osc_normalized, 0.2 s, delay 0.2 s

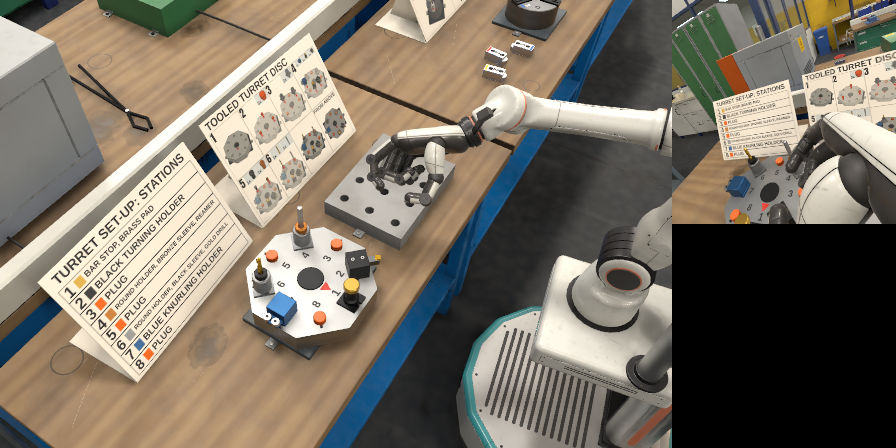R 562 183 255, 13 81 -57, 99 -17 -2, 28, tips 23 32 154, 23 101 157, 9 62 105, -14 57 94, -31 56 85. Base. Camera 329 1000 1223, 25 -57 -78, -92 -40 -1

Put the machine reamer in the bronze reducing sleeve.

done
